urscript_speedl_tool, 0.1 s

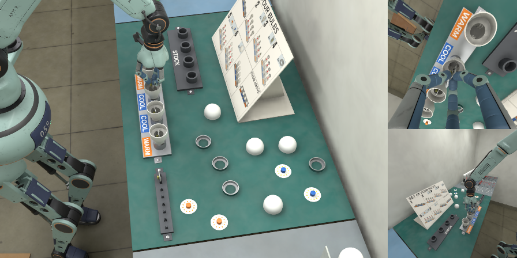R -158 1154 1114, -11 99 -2, 98 11 15, 3, tips 0 -11 146, 7 5 145, -6 5 145. Base. Camera 1265, -2 78 62, 100 2 0

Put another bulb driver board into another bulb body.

speedl(in_tool([0.000, 0.007, 0.043, 0.00, 0.00, 0.00]), a=5)
rq_move(255)
set_thumb([0.000, 0.000, 0.000])
set_index([0.000, 0.000, 0.000])
set_middle([0.000, 0.000, 0.000])
set_base([0.000, 0.000, 0.00])
